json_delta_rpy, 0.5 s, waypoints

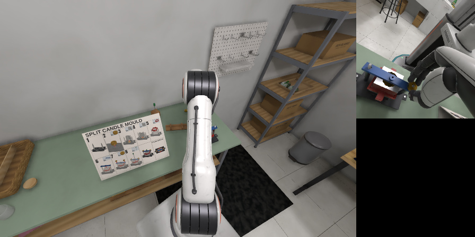R 405 -351 134, 1 -1 -100, -95 32 -1, 16, tips 15 43 176, 35 79 178, 9 82 178, -14 58 82, -30 58 75. Base. Head -36 45. Camera -1 118 842, 57 -42 -70, -59 -81 0

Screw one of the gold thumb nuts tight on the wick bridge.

{"arm": {"position": {"x": -0.4, "y": 0.6, "z": -0.6}, "rotation": {"roll": 0.6, "pitch": -0.3, "yaw": -31.9}, "grip": 0.00, "thumb": {"thumb_x": 13.2, "thumb_y": 25.6, "thumb_z": -7.1}, "index": {"index_x": -4.1, "index_y": -13.3, "index_z": -4.9}, "middle": {"middle_x": -1.9, "middle_y": -13.7, "middle_z": -6.4}, "ring": {"ring_x": -1.0, "ring_y": 2.0, "ring_z": -2.0}, "little": {"little_x": 0.1, "little_y": 0.7, "little_z": -2.1}}, "base": {"forward": -0.1, "left": -0.1, "turn_left": 0.0}}
